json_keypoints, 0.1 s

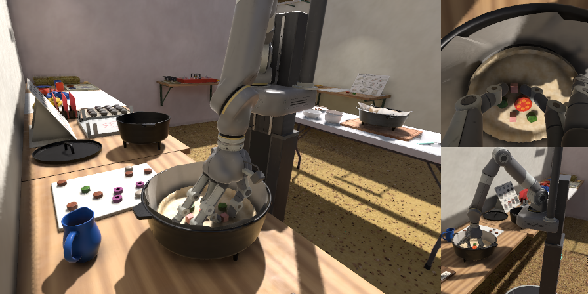R 429 248 70, 3 -1 -100, 99 -15 3, 23, tips 0 -25 176, 30 117 164, 0 22 178, -30 115 165. Base. Camera 810 601 439, -66 -66 -35, -72 70 5
{"arm": {"points": [425.9, 249.0, 189.9, 407.6, 251.4, 69.4, 450.4, 245.0, 70.5], "thumb": [0.0, -24.7, 176.0], "index": [30.3, 116.8, 163.9], "middle": [0.0, 21.8, 178.3], "ring": [-30.3, 115.1, 165.2]}, "base": [0.0, 0.0, 0.000]}

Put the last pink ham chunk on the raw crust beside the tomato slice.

{"arm": {"points": [425.5, 247.5, 203.9, 406.4, 250.0, 83.4, 450.8, 243.4, 84.5], "thumb": [0.0, -26.2, 176.0], "index": [30.3, 119.3, 161.9], "middle": [0.0, 21.7, 178.3], "ring": [-30.3, 116.7, 163.7]}}
